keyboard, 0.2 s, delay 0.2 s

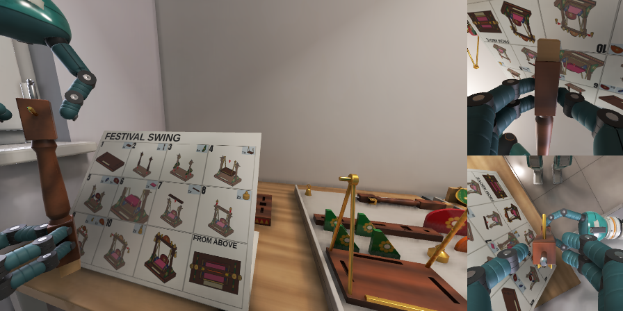R -243 -21 199, 15 98 -15, -68 -1 -73, 38, tips 0 -28 145, 12 27 147, -12 27 147. L -247 155 191, 69 0 72, -72 0 69, 18, tips 0 18 145, 12 -17 145, -12 -17 145. Base. Head -46 11. Camera 283, 0 20 98, 100 0 0

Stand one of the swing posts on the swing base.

R> x34 thumb 0 17 -10 index 0 -12 -7 middle 0 -12 -6 L> x15
